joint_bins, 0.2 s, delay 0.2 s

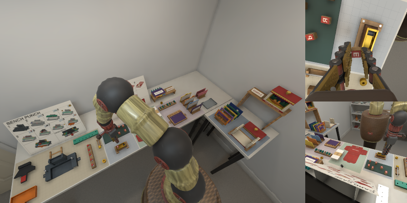R joints -21 26 34 94 0 29 95, 518 188 99, -5 -1 -100, -96 -28 5, 19. Torso joints 319. Camera 45 154 1007, 55 -34 -76, -52 -86 0

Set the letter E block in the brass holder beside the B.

128 130 130 128 129 123 131 30 128
